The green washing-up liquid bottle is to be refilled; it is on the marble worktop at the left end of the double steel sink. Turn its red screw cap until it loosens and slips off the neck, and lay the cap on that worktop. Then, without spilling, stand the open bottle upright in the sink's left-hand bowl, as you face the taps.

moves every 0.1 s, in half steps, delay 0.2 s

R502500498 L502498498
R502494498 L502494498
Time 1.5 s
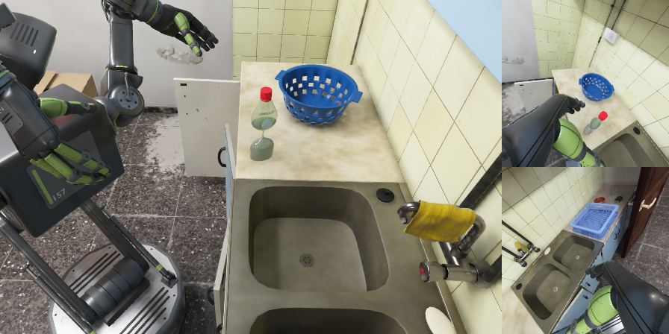C545 R444592360555567550533538414096t515488623i521606624m504606625r487607622l472604602e371589305 L476604462571564469479477405096t515512623i521394624m504394625r487393622l472396602e410597516

R502480498e500482500 L500480498e500482500
R500464498e500464498 L500464496e500464500
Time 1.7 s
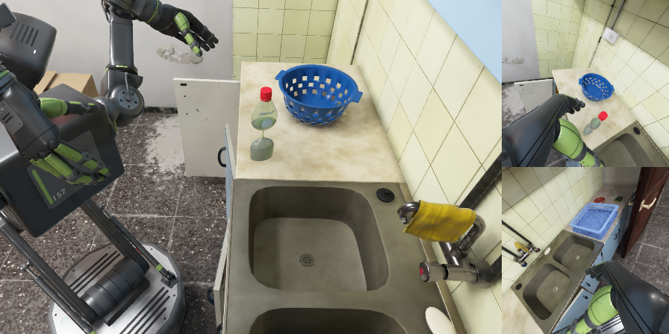C545 R444592360555567550533538414096t515488623i521606624m504606625r487607622l472604602e371589305 L476604462571563469479477405096t515512623i521394624m504394625r487393622l472396602e410597516

R500454496e500456500 L502454496e500454498
R502450496e500456502 L502450496e500454496
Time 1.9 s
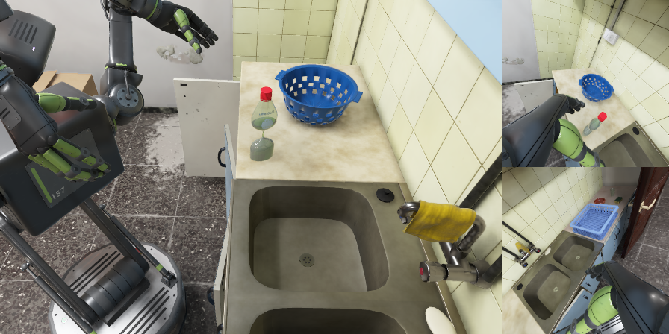C545 R444588360555567550533538414096t515488623i521606624m504606625r487607622l472604602e371585305 L476600462571563469479477405096t515512623i521394624m504394625r487393622l472396602e410593516

R502454498e500456502 L502452498e500458498
R502458498e500458500 L502456498e500458500
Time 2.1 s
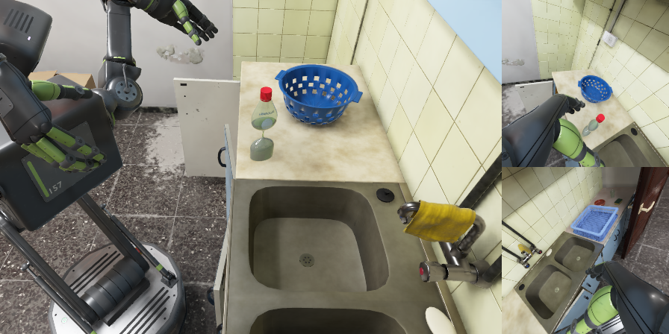C545 R444582360555567550533538414096t515488623i521606624m504606625r487607622l472604602e371580305 L476594462571563469479477405096t515512623i521394624m504394625r487393622l472396602e410588515

R502466498e500462496 L502466498e500462502
R500480496e498472494 L500480498e500474504
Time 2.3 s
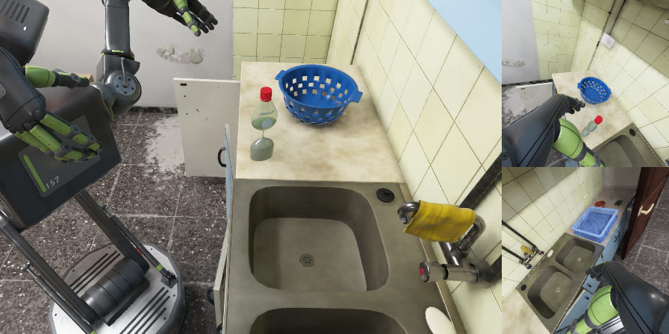C545 R444579360555567550533538414096t515488623i521606624m504606625r487607622l472604602e371578306 L476590462571564469479477405096t515512623i521394624m504394625r487393622l472396602e410586515

hold
hold
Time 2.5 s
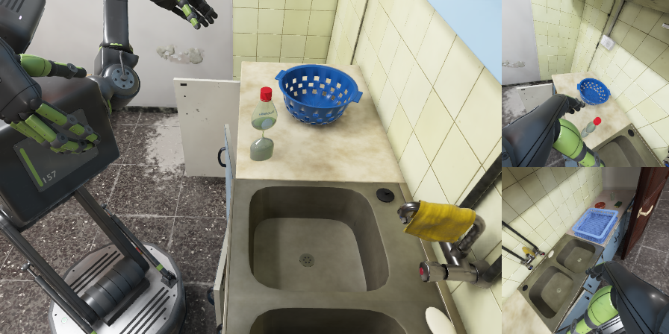C545 R444575360555567550533538414096t515488623i521606624m504606625r487607622l472604602e371574305 L476587462571564469479477405096t515512623i521394624m504394625r487393622l472396602e410581515

hold
hold
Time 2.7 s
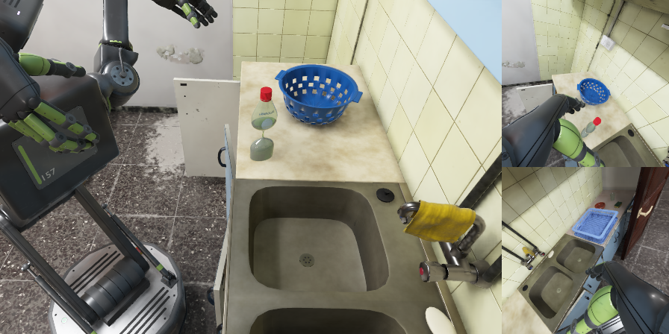C545 R444575360555567550533538414096t515488623i521606624m504606625r487607622l472604602e370572305 L476587462571564469479477405096t515512623i521394624m504394625r487393622l472396602e410580516

R502500500t500501500i500499500m500499500r500499500l500499500 L502498498t500499500i500501500m500501500r500501500l500501500
R510510501500496498500t500510501i500490501m500489500r500489500l500492504 L508504497502502504500t500489501i500512501m500512500r500512500l500509505
R522526505500490496500t500509502i500496501m500497500r500494500l500496502 L514512499507506508500i500513501
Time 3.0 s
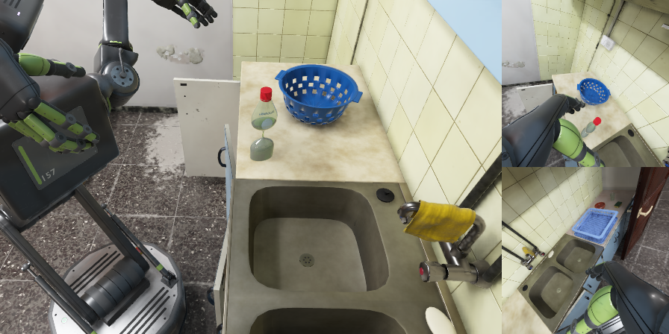C545 R444575360555567550533538414096t515488623i521606624m504606625r487607622l472604602e371572305 L476587462571563469479477405096t515512623i521394624m504394625r487393622l472396602e410580516

R539548509498480494500t500506501i500495501m500497500l500499501 L526522502511510511500t500485501i500513501m500512500r500512500
R553568516495472492500t500504501i500498501m500499500r500497500l500498501 L538534505515514517500t500494500i500502500m500501500r500506500l501506502
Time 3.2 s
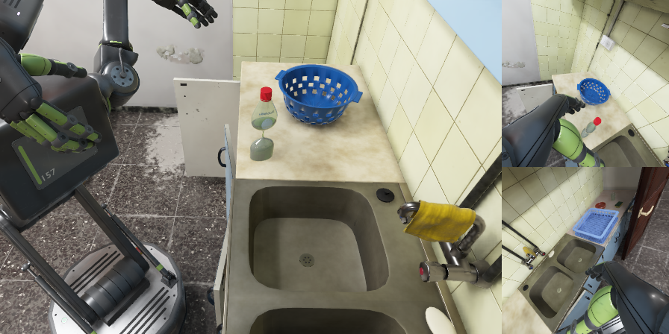C545 R445576361555566551534538414096t515491624i521602625m504603625r487604622l472602603e371573304 L476587462570564469479478405096t515509624i521398625m504397625r487396622l472398603e411580516

R561578520495468492500t500516501i500490501m500494500 L544540505517516521500t500490501i500504500m500503500r500507500l501506502
R564582522495468492500t500501500i500497500m500496500l500499501 L546542505517516521500t500496500m500505500r500504500
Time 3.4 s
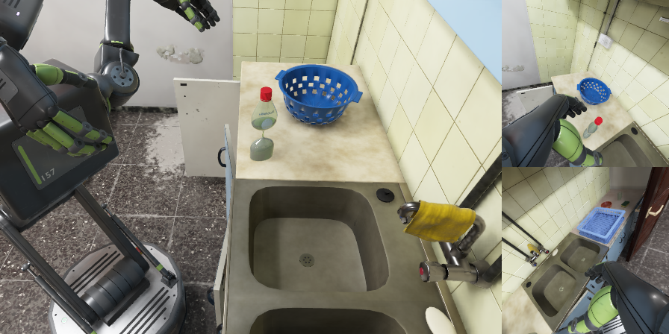C545 R450583363551565555544536417088t515497625i521599626m504601625r487600622l472600604e375578301 L480591463564570469475481405075t515498624i521409626m504407625r488407622l472405607e416582517

R562584522495466490500t500506500i500498500l500499501 L547542507519518521500i500504500m500505500r500504500l499501500e536506502
R562584524495466488500t501516499i500493500m500494500 L545542507519518521500i500503500m500505500e520494495
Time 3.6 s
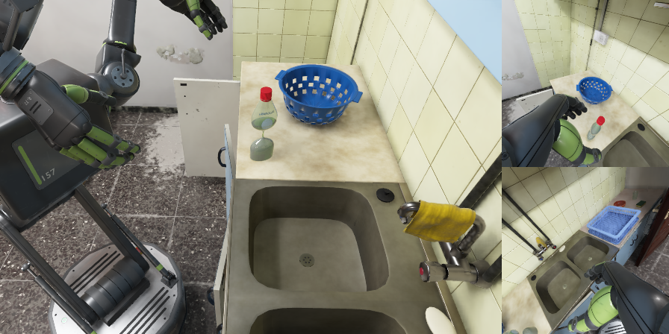C545 R457592365546565560554533423076t515505626i521593626m504597625r488597622l472597606e380584298 L484596464556577470470486406071t515494625i521410626m504407625r488410622l473412609e422583518

R560582522497468488500t500495499i500502499m500499500 L542542505519518521500t500492500i500505500m500502500e522492493
R560580522497466490500 L542540505519518521500t501480498i500510499m500505499
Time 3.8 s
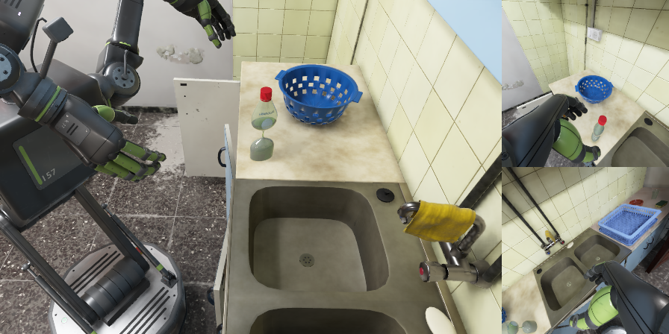C545 R462599368542565564563530428077t515503625i521594626m504596625r488596622l472598606e383587297 L488600465550582472466489407067t515493625i521412626m504411625r488412622l473414610e423583518

R564582522495466490500i500506499e546558497 L544542505519516521500t500501500i500499500m500501500l500498499
R564582522495468490500e544554503 L545544507517516521500i500497500
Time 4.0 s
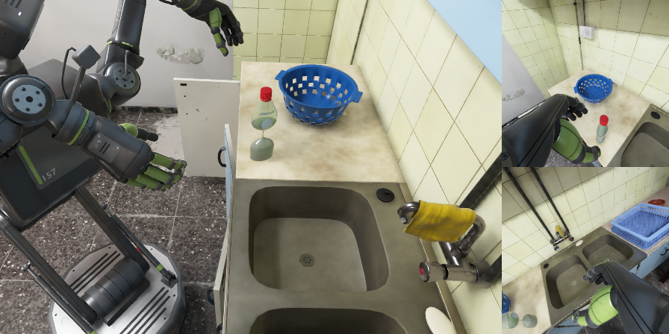C545 R470611371534564569575526439069t515508625i521591626m504594625r488596622l472597606e391597295 L494606466538589476458493409060t515489625i521415626m504413625r488413622l473415610e428582517

R562584524495468490500 L543544507518518523500e537494487
R562582524495468488500 L542542505519518521500l499495499e524478476
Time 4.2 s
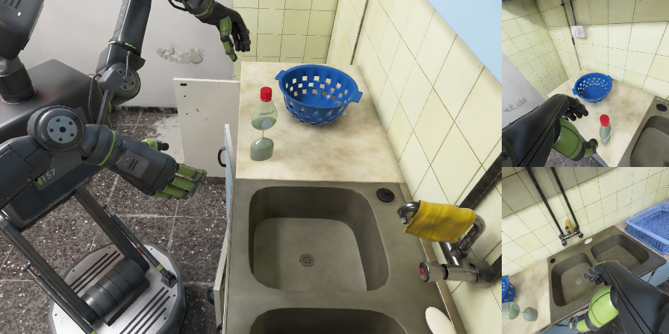C545 R475617374529564571581523446080t515500625i521595625m504595625r488596622l472597606e393600295 L498610466532592479455496411049t516481624i521419625m504415625r488413622l473415610e431582516

R562582522495468488500 L540540505519518519500e528478474
R562582522495468490500 L538540505517516521500
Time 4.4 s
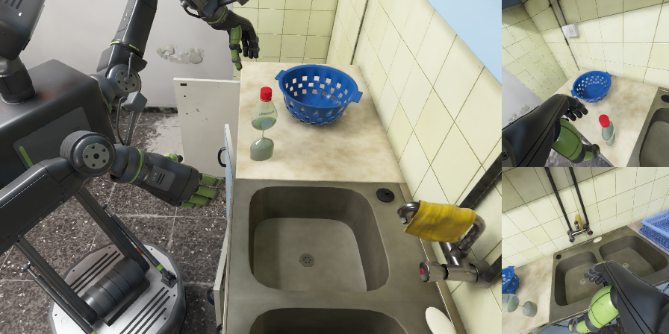C545 R482627377522565573588519457082t515498624i521595625m504595625r488596622l472597606e398607296 L502616468522596483449497414062t515491625i521414625m504414625r488413622l474416611e435582515

R564580524495468490500 L536536506515514517500l499497499
R564582524495466490500 L530532506513512513500
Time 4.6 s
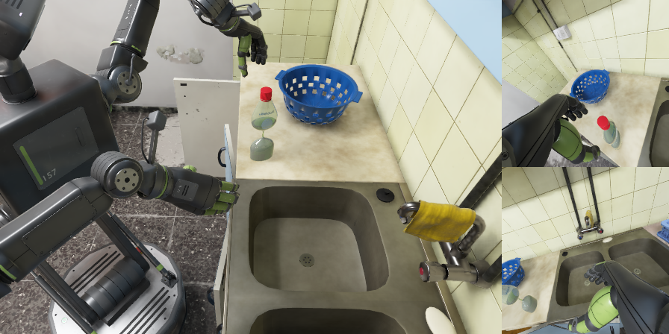C545 R491639380513565575595514471082t515498624i521595625m504595625r488596622l472597606e407617299 L508622469511599491442499419063t515492625i521414625m504414625r488413622l473412610e440578511

R562580524495466488500 L518520503509508509500
R560580524495468488500 L508510499506506506500
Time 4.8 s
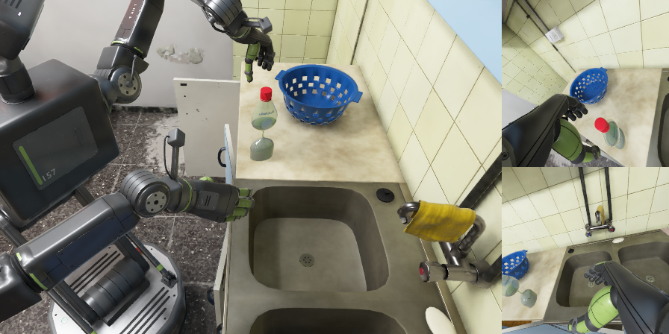C545 R498648383506566575598510484082t515498624i521595625m504595625r488596622l472597606e412625304 L512626470504600496437500422063t515492625i521414625m504414625r488413622l473412610e444579509

R554572522495472490500
R545558519497476492500 Ll499497499
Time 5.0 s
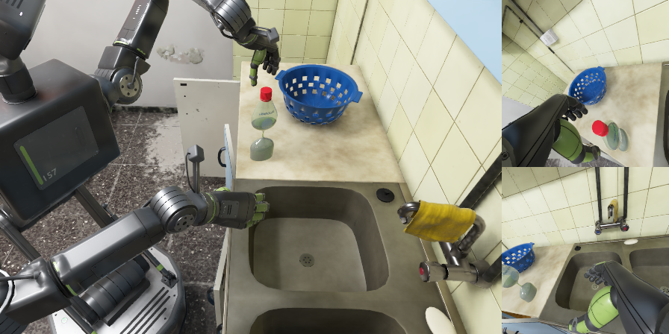C545 R505657386498567574600506497082t515498624i521595625m504595625r488596622l472597606e418634310 L514628470500600499435500424063t515492625i521414625m504414625r488413622l473412610e446578508

R531540514498484494500 L496496500
R516524507498490496500
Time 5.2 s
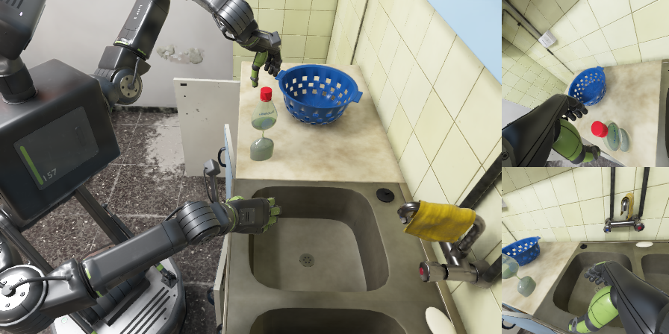C545 R509663388494568573600503505082t515498624i521595625m504595625r488596622l472597606e420638314 L514629470500600500435500424063t515492625i521414625m504414625r488413622l473413610e446578508

R506508502
R500500500500500498500
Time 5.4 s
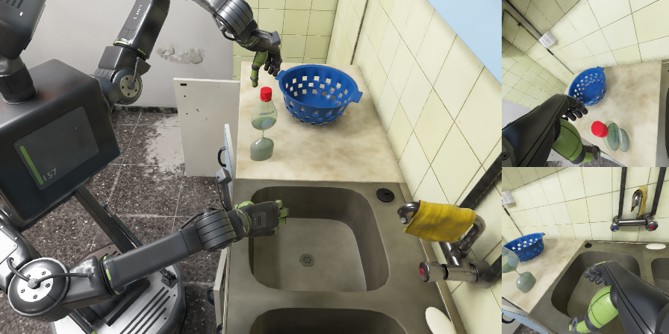C545 R513669390490569572599501513082t515498624i521595625m504595625r488596622l472597606e424643321 L514629470500600500435500424063t515492625i521414625m504414625r488413622l472412610e446578508

hold
R498498498
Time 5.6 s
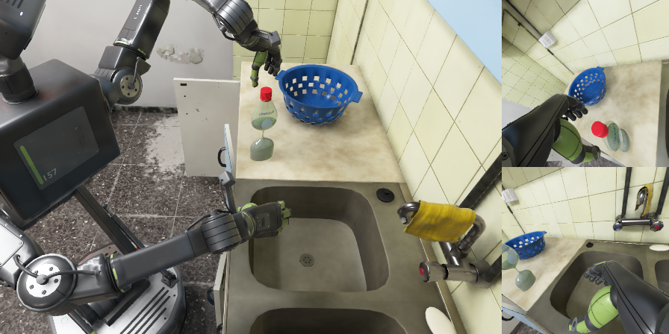C545 R514670390489569571599501515082t515498624i521595625m504595625r488596622l472597606e425643322 L514629470500600500435500424063t515492625i521414625m504414625r488413622l472412610e446578508

hold
hold
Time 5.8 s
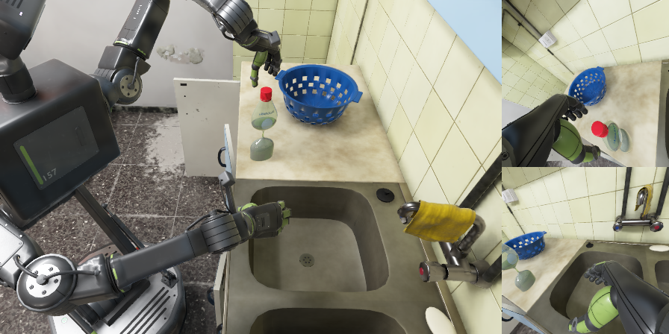C545 R514670390490569571599500514082t515498624i521595625m504595625r488596622l472597606e425643322 L514629470500600500435500424063t515492625i521414625m504414625r488413622l472412610e446578508

R496496500 L496496498
R494494500 L494496498
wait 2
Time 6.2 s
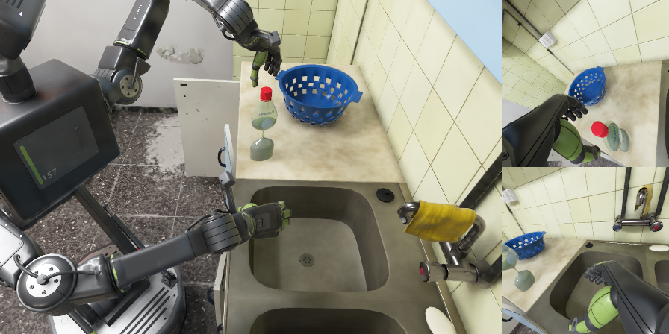C545 R514670390490569571599500514082t515498624i521595625m504595625r488596622l472597606e424643321 L514628470500600500435500424063t515492625i521414625m504414625r488413622l472412610e446578508

hold
L500510500r500502500l500501500
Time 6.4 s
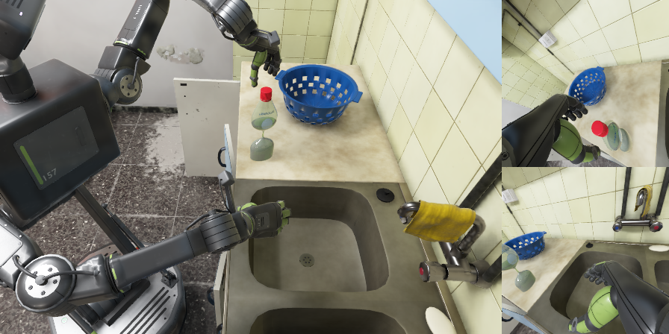C545 R514670390490569571599500514082t515498624i521595625m504595625r488596622l472597606e424643321 L514628470500600500435500424063t515492625i521414625m504414625r488413622l472412610e446578508

L502526500t500494500i500503500m500502500r500506500l500505500
L504544498t500496500i500505500m500505500r500504500l500501499
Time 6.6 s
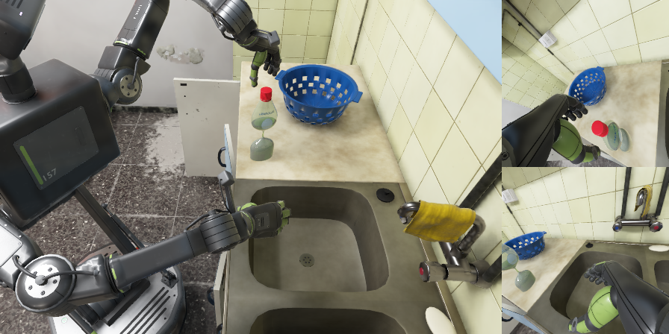C545 R514670390490569571599500514082t515498624i521595625m504595625r488596622l472597606e424643321 L514629470500600500435500424063t515492625i521414625m504414625r488413622l473413610e446579509

L504550498t500489500i500512500m500512500r500512500l499505499
L504540500t500489500i500512500m500512500r500512500
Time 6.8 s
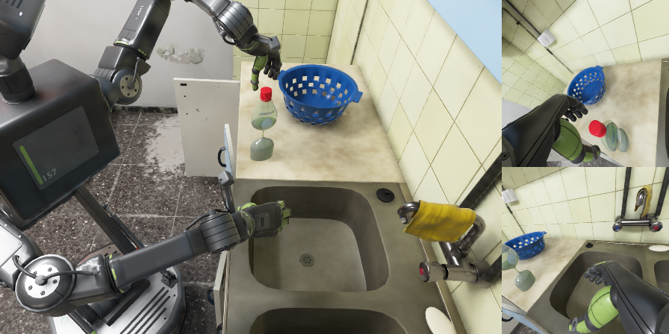C545 R514670390490569571599500514082t515498624i521595625m504595625r488596622l472597606e424643321 L515634470500600500435500424058t515489625i521417625m504416625r488417622l473419611e448580509

L500524500t500490500i500512500m500512500r500512500
L498510498t500490500i500512500m500512500r500512500l500506499
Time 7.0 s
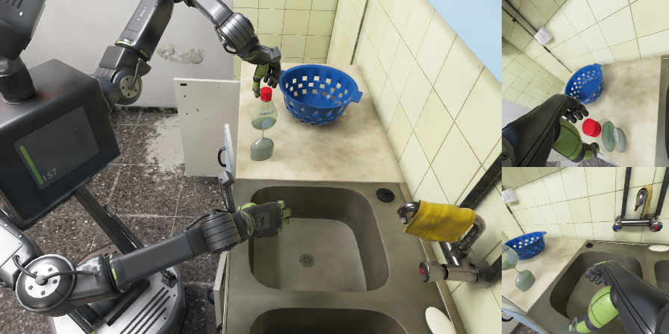C545 R514670390490569571599500514082t515498624i521595625m504595625r488596622l472597606e424643321 L516639470500600500435500424043t515483625i521425625m504424625r488425622l473421611e450582509

Lt500490500i500504500m500512500r500512500l500509499
Lt500489500i500497500m500511500r500506500l500510499
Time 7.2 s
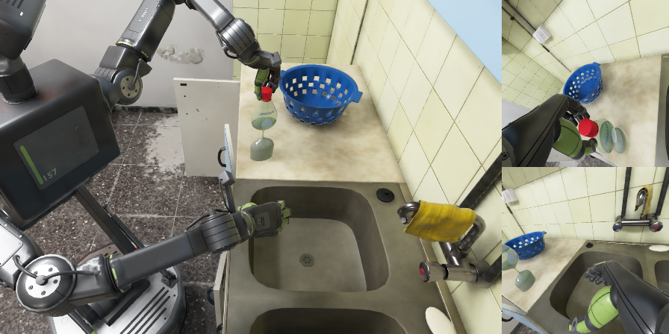C545 R514670390490569571599500514082t515498624i521595625m504595625r488596622l472597606e424643321 L516641470500600500435500424034t515478625i521429626m504429625r488430622l472422610e450582510

Lt500493498i500505499m500501499r500503500l500511500
Lt501482494i500512497m500505497
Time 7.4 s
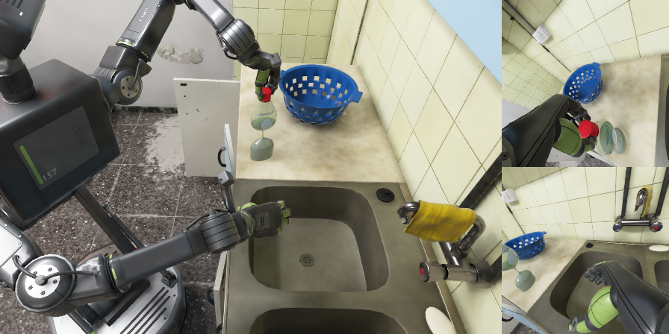C545 R514670390490569571599500514082t515498624i521595625m504595625r488596622l472597606e424643321 L516641470500600500435500424028t515476625i521432626m504434626r488438622l472428609e450582509

Lt502472489i499518495m501509495
Lt502475491i499515496m501509496
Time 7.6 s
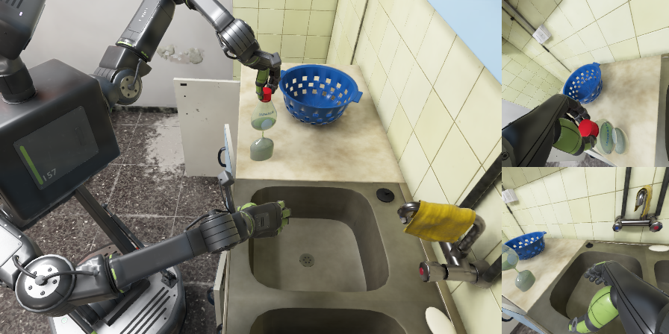C545 R514670390490569571599500514082t515498624i521595625m504595625r488596622l472597606e424643321 L516641470500600500435500424027t516474625i521432626m504433627r488438622l472435609e450582509

Lt502475491i499517495m501511496r500502500l500502500
hold
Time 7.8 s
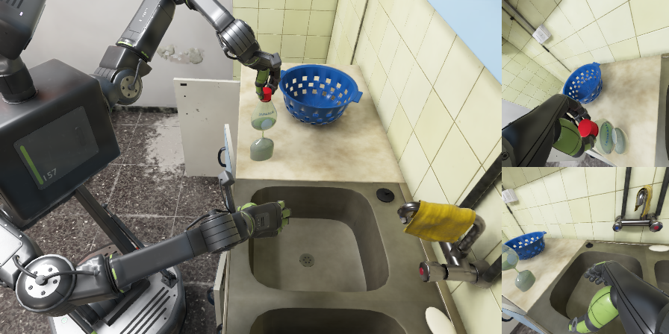C545 R514670390490569571599500514082t515498624i521595625m504595625r488596622l472597606e424643321 L516641470500600500435500424025t516473624i521433625m504433626r488439622l472437609e450582509

Lt502475491
Lt502474491
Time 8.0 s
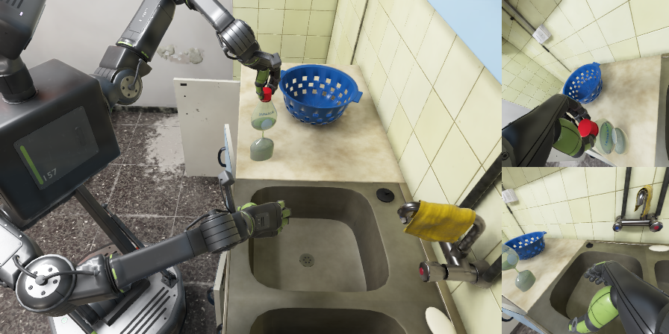C545 R514670390490569571599500514082t515498624i521595625m504595625r488596622l472597606e424643321 L516641470500600500435500424025t516473624i521433626m504433626r488440622l472438609e450582509

hold
L496496500t502472490i499518495
L496486500m500512496
L496474498t503471489
